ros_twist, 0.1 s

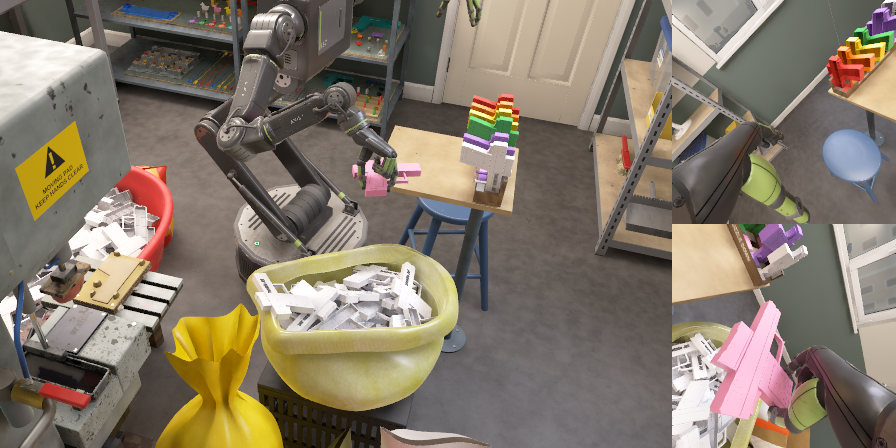R 469 -433 130, 18 -42 -89, 92 39 0, 28, tips 15 18 124, 16 77 125, 6 45 62, -10 42 56, -22 41 51. L 365 339 261, 0 0 -100, -100 0 0, 96, tips 15 12 123, 21 -106 124, 4 -106 125, -13 -107 122, -28 -104 102. Base. Camera 899 -1493 975, -34 68 -65, 88 48 4

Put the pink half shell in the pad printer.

right_twist: {linear: {x: -0.127, y: -0.238, z: 0.032}, angular: {x: 0.02, y: -0.02, z: -0.94}}
right_gripper: {position: 0.013}
right_thumb: {thumb_x: 0.000, thumb_y: 0.000, thumb_z: 0.000}
right_index: {index_x: 0.000, index_y: 0.000, index_z: 0.000}
right_middle: {middle_x: 0.000, middle_y: 0.000, middle_z: 0.000}
right_ring: {ring_x: 0.000, ring_y: 0.000, ring_z: 0.000}
right_little: {little_x: 0.000, little_y: 0.000, little_z: 0.000}
left_twist: {linear: {x: 0.000, y: 0.000, z: 0.000}, angular: {x: 0.00, y: 0.00, z: 0.00}}
left_gripper: {position: 0.096}
left_thumb: {thumb_x: 0.000, thumb_y: 0.000, thumb_z: 0.000}
left_index: {index_x: 0.000, index_y: 0.000, index_z: 0.000}
left_middle: {middle_x: 0.000, middle_y: 0.000, middle_z: 0.000}
left_ring: {ring_x: 0.000, ring_y: 0.000, ring_z: 0.000}
left_little: {little_x: 0.000, little_y: 0.000, little_z: 0.000}
cmd_vel: {linear: {x: 0.000, y: 0.000}, angular: {z: 0.00}}
